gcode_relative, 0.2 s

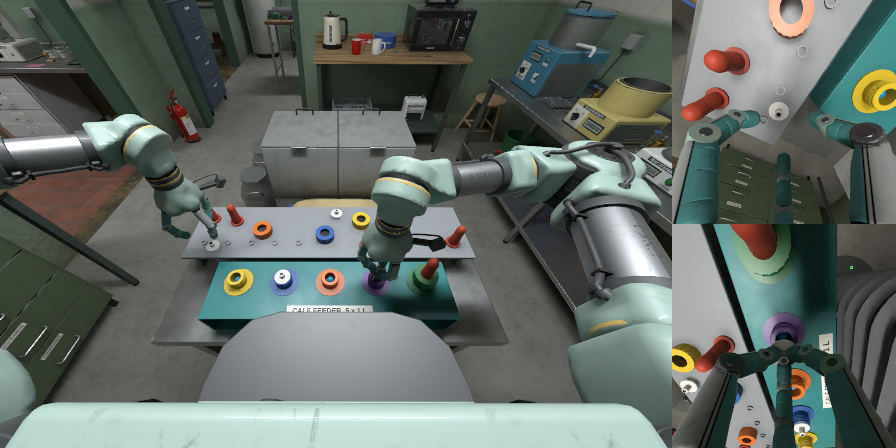R 352 -96 167, 0 0 -100, -76 65 -1, 8, tips 0 -12 146, 10 6 146, -11 6 146. L 464 347 167, -1 -1 -100, -50 -87 1, 63, tips 0 39 147, 34 -19 147, -34 -20 147. Base. Head 0 50. Camera 103 2 619, 64 0 -77, 0 -100 0

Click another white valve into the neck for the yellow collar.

T1 G91 G1 X-0.4 Y0.0 Z0.5 A0.3 B0.3 C0.0 S0.0
T2 G91 G1 X1.7 Y6.0 Z-17.9 A0.2 B-0.1 C5.1 S63.1
